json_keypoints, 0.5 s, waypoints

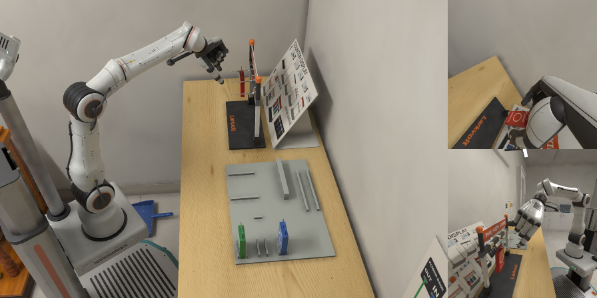R 696 115 248, 40 -27 -88, 53 85 -1, 44, tips 22 21 176, 21 112 178, 9 61 105, -14 57 94, -30 55 85. Base. Camera -112 -1056 1168, 42 60 -68, 80 -60 -3
{"arm": {"points": [647.7, 146.5, 353.3, 678.8, 87.4, 248.6, 713.2, 141.9, 247.8], "thumb": [21.5, 20.9, 176.4], "index": [21.4, 111.8, 178.2], "middle": [9.2, 61.5, 104.9], "ring": [-14.0, 57.0, 93.6], "little": [-30.0, 55.5, 84.7]}, "base": [0.0, 0.0, 0.000]}

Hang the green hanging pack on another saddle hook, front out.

{"arm": {"points": [552.7, -12.6, 350.5, 578.4, -73.6, 245.3, 608.7, -16.5, 239.6], "thumb": [21.5, 20.8, 176.4], "index": [21.5, 112.2, 178.2], "middle": [9.2, 61.7, 104.7], "ring": [-14.1, 56.6, 93.2], "little": [-30.0, 55.5, 84.0]}, "base": [-0.2, 0.2, 0.000]}
